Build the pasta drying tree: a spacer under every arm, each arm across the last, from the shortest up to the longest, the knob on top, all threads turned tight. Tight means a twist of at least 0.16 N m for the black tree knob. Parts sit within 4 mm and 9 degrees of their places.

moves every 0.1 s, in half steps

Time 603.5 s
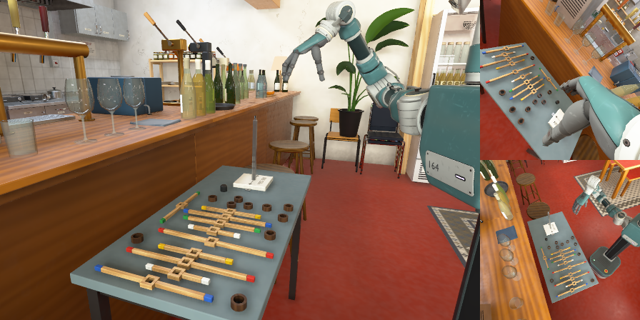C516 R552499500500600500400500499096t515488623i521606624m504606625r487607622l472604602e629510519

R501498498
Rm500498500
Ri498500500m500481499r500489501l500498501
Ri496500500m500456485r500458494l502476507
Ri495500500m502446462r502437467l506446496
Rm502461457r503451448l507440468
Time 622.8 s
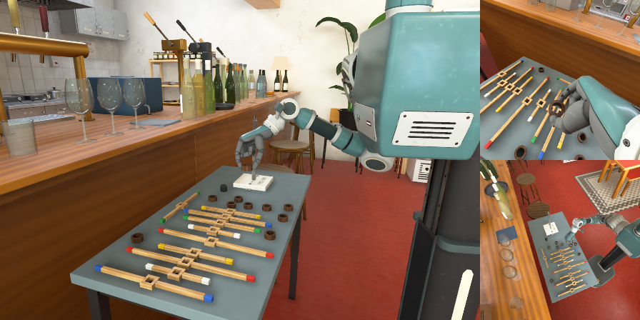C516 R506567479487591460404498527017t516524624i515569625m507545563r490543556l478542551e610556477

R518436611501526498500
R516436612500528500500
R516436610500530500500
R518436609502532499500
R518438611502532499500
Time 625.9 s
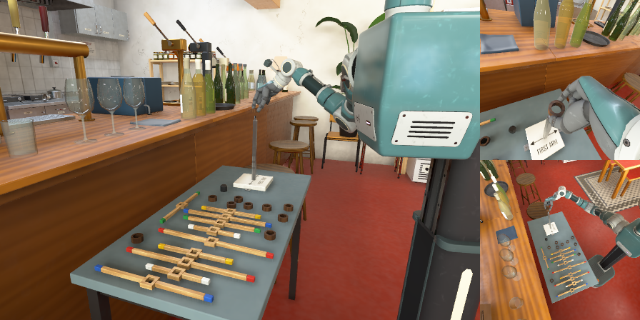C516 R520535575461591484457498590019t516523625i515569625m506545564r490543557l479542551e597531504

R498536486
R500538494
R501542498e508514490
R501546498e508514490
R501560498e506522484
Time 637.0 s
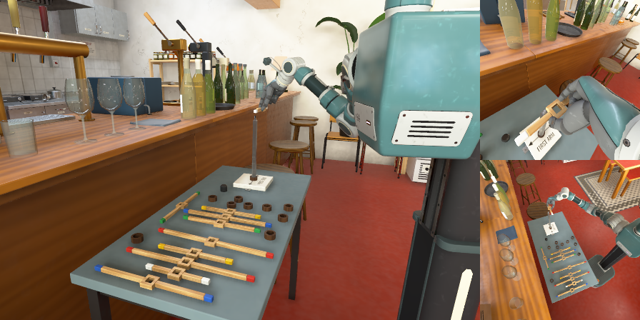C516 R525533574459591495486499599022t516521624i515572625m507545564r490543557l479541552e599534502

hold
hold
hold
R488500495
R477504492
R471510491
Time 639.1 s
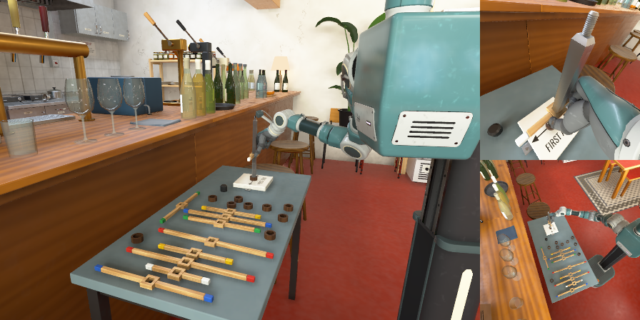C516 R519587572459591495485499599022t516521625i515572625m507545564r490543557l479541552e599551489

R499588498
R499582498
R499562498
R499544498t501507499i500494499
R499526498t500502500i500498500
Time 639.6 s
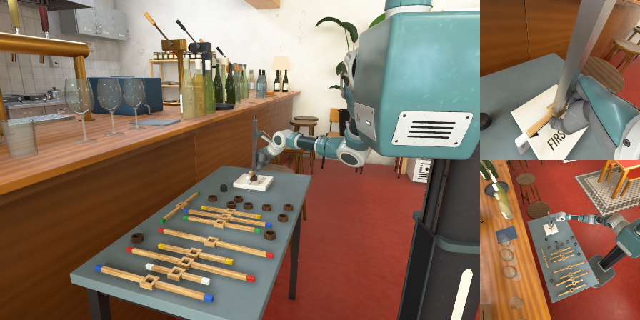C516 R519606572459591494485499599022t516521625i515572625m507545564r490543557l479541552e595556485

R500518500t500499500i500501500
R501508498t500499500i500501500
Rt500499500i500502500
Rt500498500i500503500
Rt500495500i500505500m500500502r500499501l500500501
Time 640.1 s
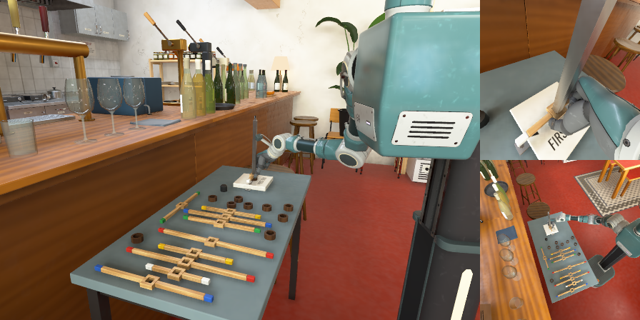C516 R519609572459591495485499599026t515518625i515574626m507545564r490543557l479541552e594557485

Rm500499505r500498503l500500503
Rt500498500m500500506r500497504l500499503
R501496498m500500506r500499506l501497503
R502486499m500499505l501498503
R506472500r500501503l501499503
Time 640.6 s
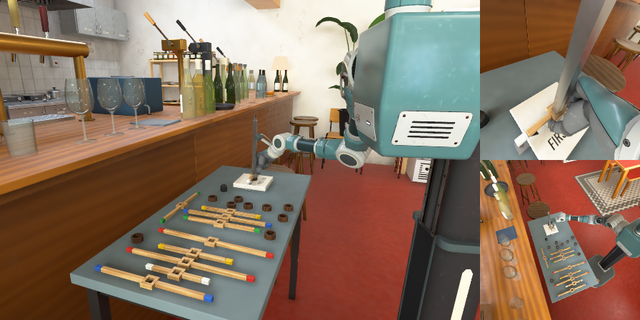C516 R519608572459591495485499599031t515515625i514578625m507544572r490540563l479538556e595557485

R523464502r500500502l500500502
R542462503t500503500i501498500m500500501r500500502l500501502
R556466499t500505499i501495499r500500501
R558468490500502500500t500502500i500498500
R539466469500506500500
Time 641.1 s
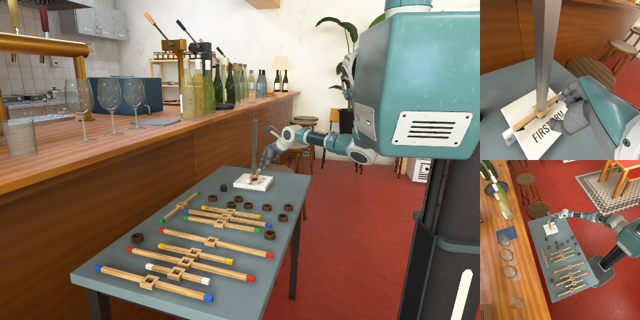C516 R530599572459591495486499599026t515518624i515575625m507543574r490540566l479539559e604554484

R513462442500510500500
R480460414500510500500e520522459
R458464393500510500500
R441480385
R431498384500498500500
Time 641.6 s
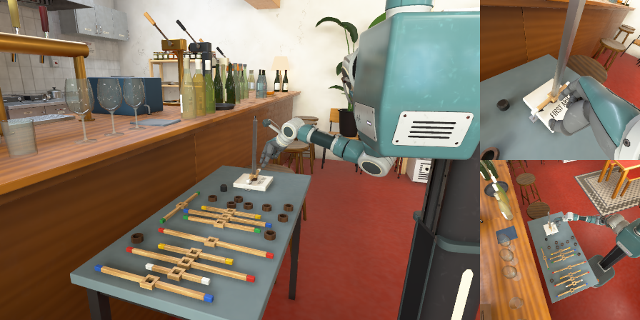C516 R525590551459591500495498600027t515517625i515576625m507543574r490540566l479539559e608561472

R430526389498490501500e481532460
R438548395498488501500e484528459
R447564413500488500500
R455566436500488500500
R467556461
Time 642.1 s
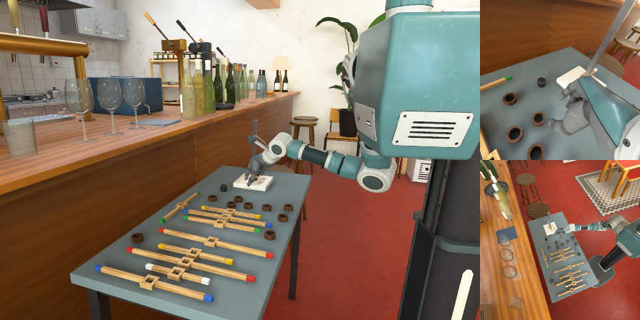C516 R509603526460592496485498599027t515517625i515576625m507543574r490540566l479539559e603569460

R481538483
R490518494500498500500
hold
hold
hold
hold
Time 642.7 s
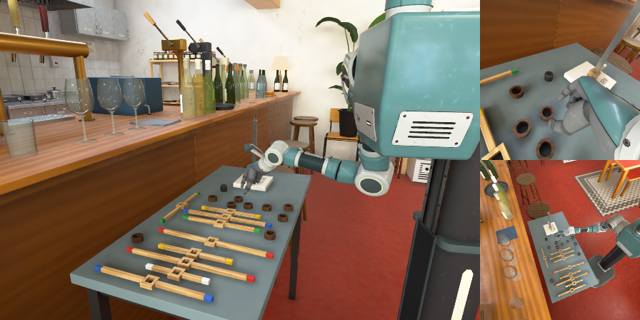C516 R506608524460592495483499599027t515517625i515576625m507543574r490540566l479539559e601570459

hold
R502498499
hold
hold
R499498498
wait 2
R497504497
R491510496
R481520493
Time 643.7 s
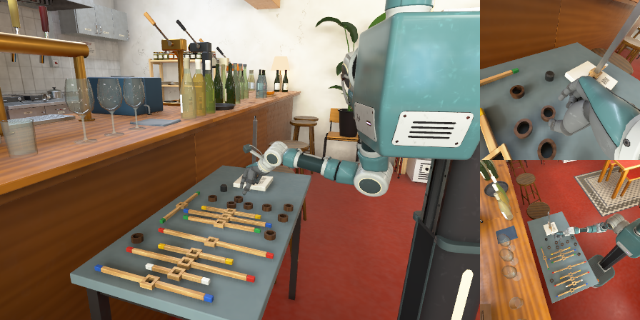C516 R504609524460592495483499599027t515517625i515576625m507543574r490540566l479539559e600571459

R477528492
R481534491
R488532495t500503500i500497500
R495524497t500505500i500495500
R499516498t500505500i500495500
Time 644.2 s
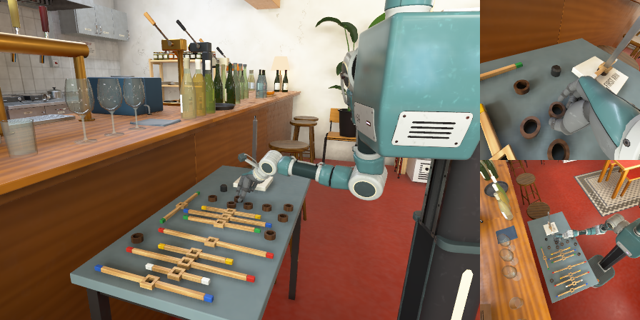C516 R501617523460592494483499599022t515521625i515573626m507543574r490540566l479539559e595573457

R501510498t500505500i500494500
R501502498t500505500i500494500
Rt499502499i500498499
Rt500508498i501493498m500500499r500500499
Rt500514497i502487497m500500497r500500497l500500497
Rt501517496i502484496
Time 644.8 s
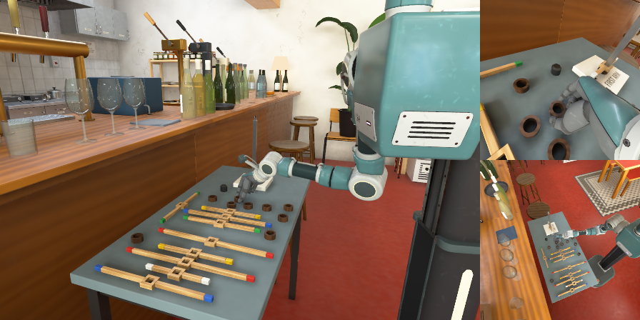C516 R501618523460592494483499599018t515523624i515569625m507543573r490540565l479539558e595573456

Ri502485496m500500497r500500497
R499488498t501517496i502485496m500500497r500500497l501501498
R502472499m500500497l501501498e508494512
R505444503m500500497r500500497l501501498e512488522
R510422508m500500497l500500498e516484529
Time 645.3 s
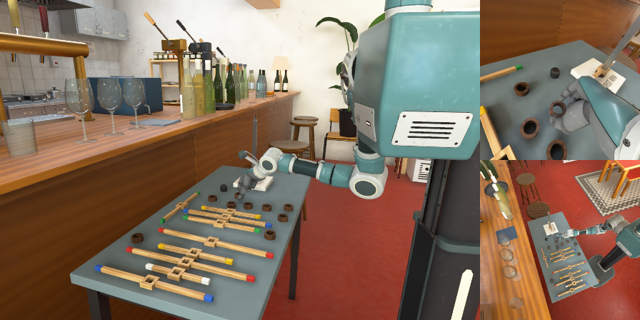C516 R501612523460592495484499599017t515524624i515569625m507543568r491540560l479540554e597572458

R520402519m500500497r499500497l500500498
R534394532500498500500
R543392542m500501497r500501498l500501498
R546394545500502500500
R544394546500506500500
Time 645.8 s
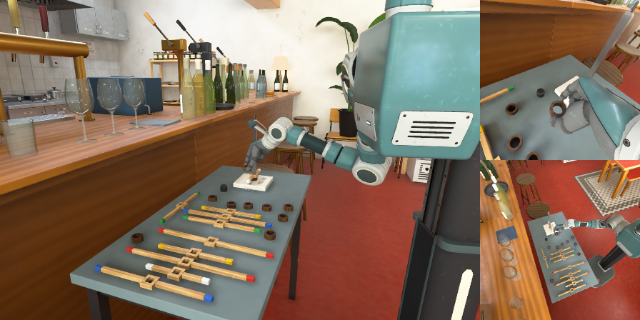C516 R510585533460591495484499599018t515524624i515569625m507544563r490541557l479541551e603565469

R540392547500512500500m500501499r499501499l500501499e508466552
R538392548500518500500
R534392547500524500500
R527390546500534500500r500502500
R519390547500542500500e455458569
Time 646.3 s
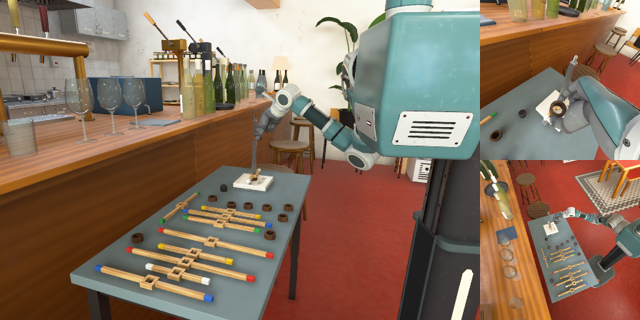C516 R520556546459591503503499600018t515524624i515569625m507545563r490542556l478542551e600556483

R509394549500552500500e447444577
R502404551499558498500
R497424551501554498500
R497446551502546499500
R505472557500536500500
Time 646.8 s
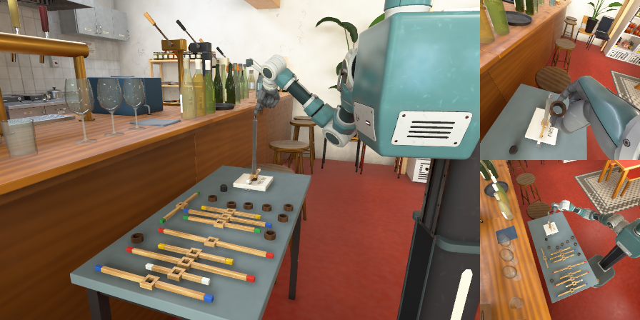C516 R521534561465591521548498587018t515524624i515569625m507545563r490543556l478542551e586541501

R514490558500526500500
R517502547502514499500
R514506529
R508504512e507496502
hold
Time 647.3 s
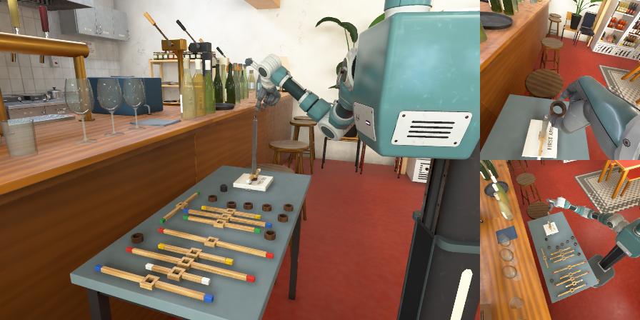C516 R524534572468591525559498581018t515524624i515569625m507545563r490543556l478542551e584537504

hold
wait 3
R503500497
hold
hold
hold
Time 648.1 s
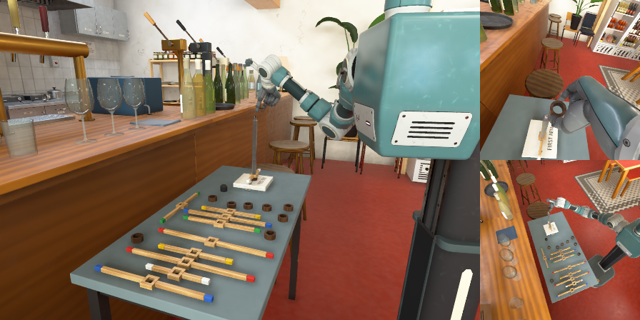C516 R524534572468591526559498581018t515524624i515569625m507545563r490543556l478542551e584537504

R491500496
R481504499
R475512499
R477520498
R487528499499500502500
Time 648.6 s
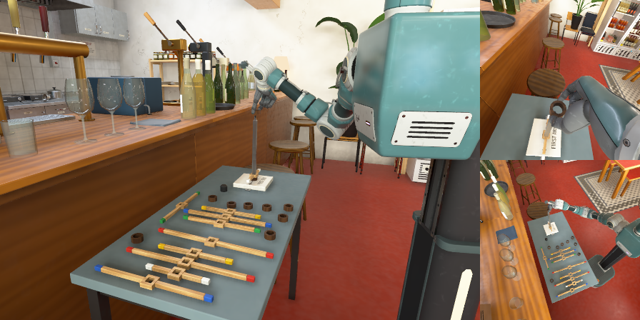C516 R519537572469591526559497581018t515524624i515569625m507545563r490543556l478542551e582537504

R498536499
R501538498
R503538497
R501550498e513518486
R501566498
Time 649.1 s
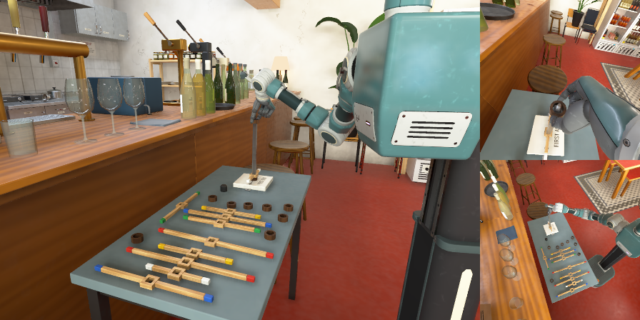C516 R518548572468591525559498581018t515524624i515569625m507545563r490543556l478542551e583542501

R501580498t503516496
R501586498
R501588498e510528475
R501588498e510524476
R503588497e506524478
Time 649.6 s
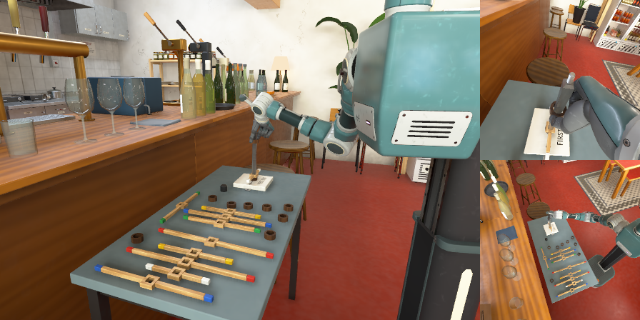C516 R518571572468591525559498581017t517525624i515568625m507545563r490543556l478542551e586550494

R503590497t500515496e502526477
R503588497e498524478
R501588498t498515496i502485496e495522481
R501582498e493518483
R503574497e489516484
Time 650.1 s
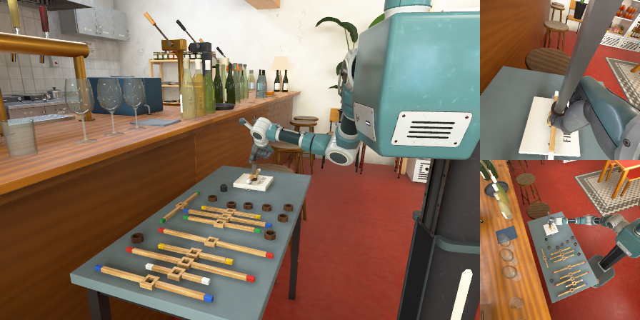C516 R518595572468591525558498581016t517525624i516568625m507545563r490543556l478542551e586556488

R503556497e490512488
R503538497t499511498i501489498e492508494
R503522497t500504499i500496499
R503516497t500499500i500501500
R503508497t500499500
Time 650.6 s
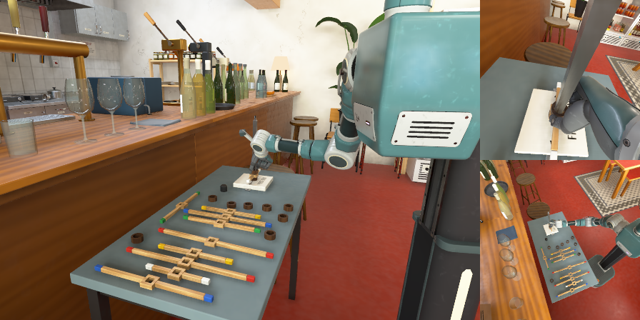C516 R518605572468591526558498581018t517524624i515570625m507545563r490543556l478542551e585558486

Rt499498500i500501500
Rt500498500i500502500
Rt499495500i500505500m500499502r500499501l500499501
Rt499495500i500505500m500499505r500500503
Rm500500506r500499504l501498505
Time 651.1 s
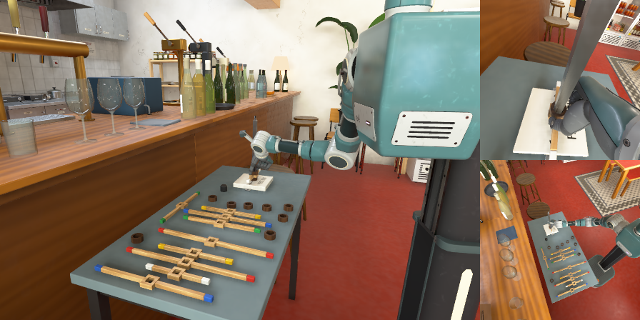C516 R519606572468591525558498581025t517519624i515575625m507544565r490543557l478541551e585559486

R500496500t499498500m500500506r500499503l501499503
Rm500500506r500498506l501499506
Rt499500500m499499505
Rt499500500r500498503l500499504
Rr500500502
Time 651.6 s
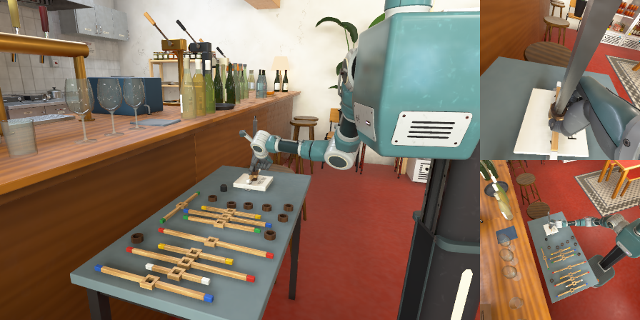C516 R518605572468591525558498581027t515517624i515576625m506543574r490540565l478539559e584558486

Rr500500501
R507492494t500498500i500502500r500500501
R515486488
R527478472
R540472450500498500500
R536468428500494500500e565504474
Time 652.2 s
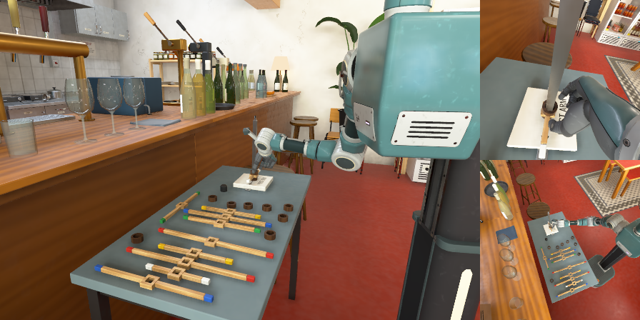C516 R524601566468591526558497581030t515516624i515578625m506543574r490540566l478539559e592559483

R516472408500488500500e560504469
R491478392500484500500e545508467
R471482381500480500500e528512467
R457484375499476498500e517514470
R451486375499474498500e506512476
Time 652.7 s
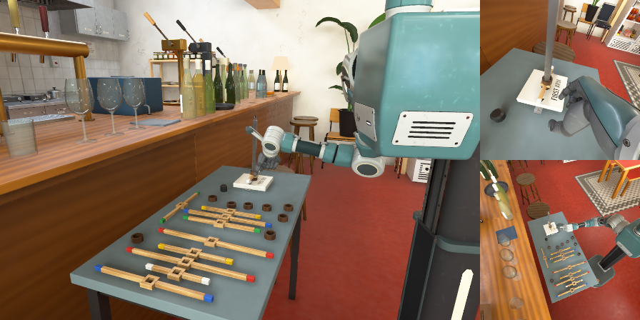C516 R520595539465591521545497589030t515516624i515578625m506543574r490540566l478539559e603562474

R448490378498474501500e499512480
R446490380498474501500e493512483
R444492379500472500500e488514485
R446494378500470500500e484514486
R446496378498470501500e480516487
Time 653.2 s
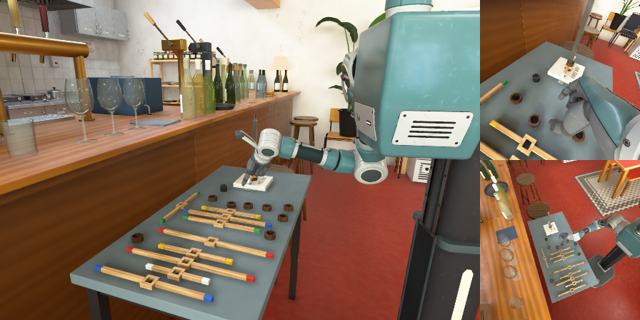C516 R505593507461591512522497598030t515516624i515578625m506543574r490540566l478539559e601565469

R448498379498470501500e473518487
R448500379500468500500e470518483
R450502379500468500500e468518482
R450504379498466501500e466518480
R450506379498466501500e463518479
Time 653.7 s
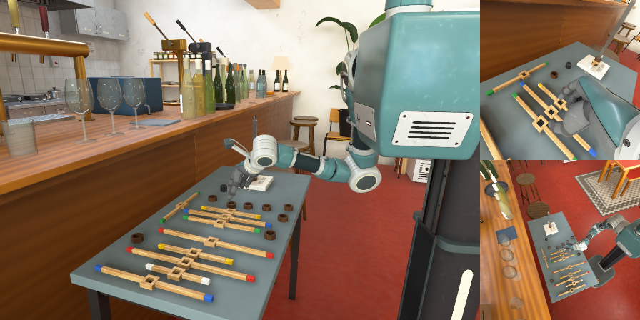C516 R491593474460592500493497600030t515516624i515578625m506543574r490540566l478539559e592571464

R450508379500464500500e461516478
R452512378500464500500e460516476
R454514378498464501500e460516474
R454516378498464501500e459514472
R454520380498462501500e457512470
